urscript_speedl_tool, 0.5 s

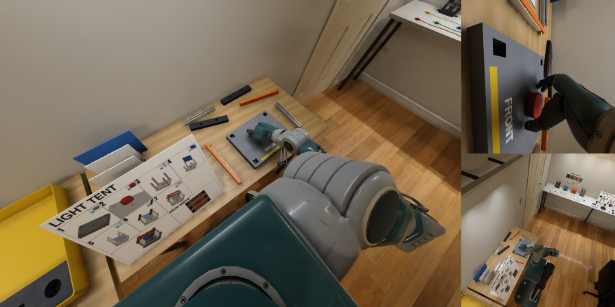R 142 613 407, 13 77 63, -98 -1 21, 80, tips 15 -1 124, 24 94 125, 6 94 126, -10 41 65, -21 39 59. Base. Head -35 63. Camera 662, 0 90 45, 100 0 0

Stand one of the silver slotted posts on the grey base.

speedl(in_tool([-0.099, 0.041, -0.087, 0.01, 0.15, 0.02]), a=5)
rq_move(133)
set_thumb([0.000, 0.036, 0.000])
set_index([0.000, -0.032, 0.000])
set_middle([0.000, -0.028, 0.000])
set_ring([0.000, 0.000, 0.000])
set_little([0.000, 0.000, 0.000])
set_base([0.000, 0.000, 0.000])
set_head([0.00, 0.00])
